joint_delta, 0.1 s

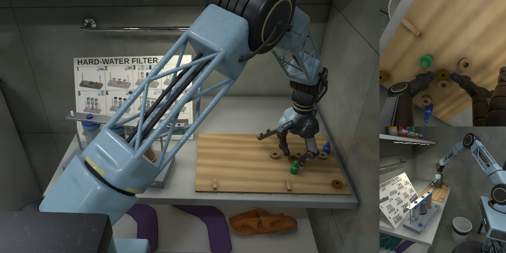R joints 49 50 12 85 -12 47 -72, 638 -508 35, 0 0 -100, 77 63 0, 38, tips 0 -32 175, 30 125 157, 0 29 178, -30 123 158. Torso joints 466. Base. Camera -258 -245 780, 81 7 -58, 6 -100 -3

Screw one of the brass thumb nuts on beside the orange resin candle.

R499504499500499495501499t500501500i500499500m500499500r500502498 B500500500
